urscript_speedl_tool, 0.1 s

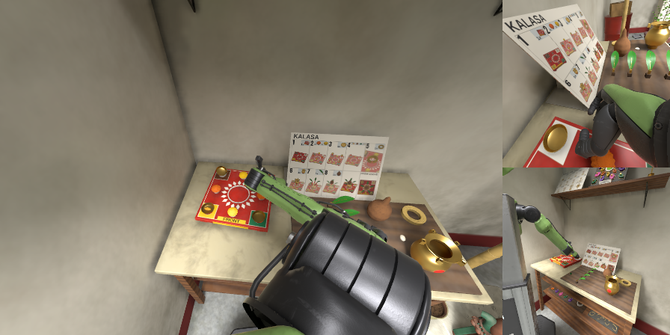R 93 674 573, -14 78 61, 97 23 -7, 19, tips 17 23 106, 17 70 107, 6 44 74, -10 40 66. Base. Head -50 45. Camera 1531, 0 71 71, 100 0 0

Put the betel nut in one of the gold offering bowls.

speedl(in_tool([0.000, 0.000, 0.000, 0.00, 0.00, 0.00]), a=5)
rq_move(204)
set_thumb([0.000, 0.000, 0.000])
set_index([0.000, 0.000, 0.000])
set_middle([0.000, 0.000, 0.000])
set_ring([0.000, 0.000, 0.000])
set_base([0.000, 0.000, -0.44])
set_head([0.00, 0.00])
